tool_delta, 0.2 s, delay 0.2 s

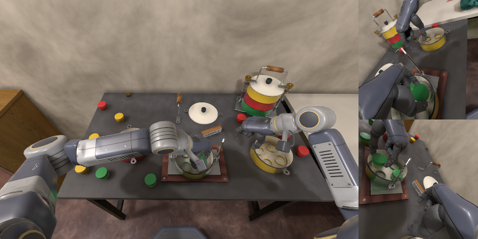R 250 524 330, 0 100 0, -77 -1 64, 34, tips 15 13 124, 15 81 125, 6 44 74, -10 40 66, -21 39 60. L 78 539 258, 11 98 -14, -75 -1 -66, 22, tips 15 -20 124, 14 -70 125, 6 -45 63, -10 -43 56, -22 -41 51. Base. Head 0 50. Camera 1415, 0 77 64, 100 0 0

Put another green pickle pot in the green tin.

R500500500500500500499t500500500i500500500m500500500r500500500l500500500 L494482535501500500485t501486498i502514497m500500500r500500500l501501501 B500500500 E500500
